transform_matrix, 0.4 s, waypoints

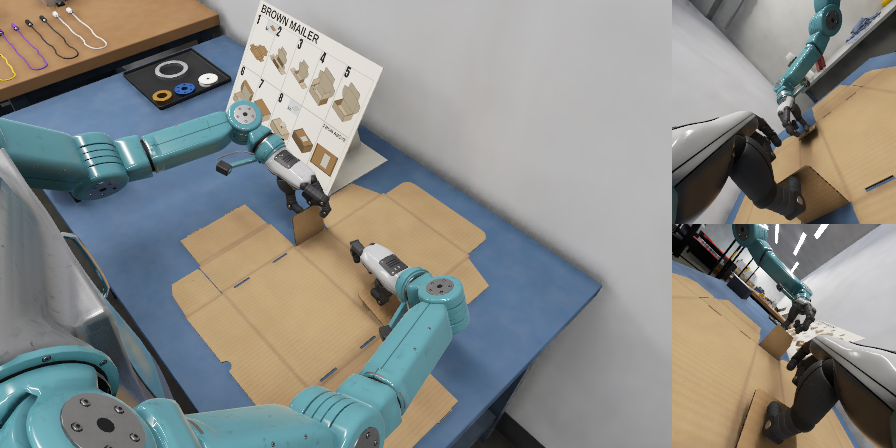R 534 -27 839, 8 45 -89, 14 88 45, 35, tips 15 13 111, 15 81 111, 6 44 75. L 532 121 887, 8 -44 -89, -17 88 -45, 34, tips 15 -13 110, 15 -81 111, 6 -44 75. Base. Camera 120 -423 1597, 45 51 -73, 76 -65 0
right matrix: -0.987 0.144 0.076 0.534 0.163 0.880 0.446 -0.027 -0.003 0.453 -0.892 0.839; gripper: 0.035; thumb: 0.015 0.013 0.111; index: 0.015 0.081 0.111; middle: 0.006 0.044 0.075
left matrix: -0.982 -0.168 0.084 0.532 -0.187 0.877 -0.443 0.121 0.001 -0.451 -0.892 0.887; gripper: 0.034; thumb: 0.015 -0.013 0.110; index: 0.015 -0.081 0.111; middle: 0.006 -0.044 0.075
base: 0.000 0.000 0.000

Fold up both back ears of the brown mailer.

right matrix: -0.987 0.145 0.077 0.534 0.164 0.880 0.446 -0.026 -0.003 0.452 -0.892 0.837; thumb: 0.016 0.013 0.110; middle: 0.006 0.044 0.074
left matrix: -0.982 -0.168 0.082 0.532 -0.187 0.877 -0.443 0.121 0.002 -0.451 -0.893 0.887
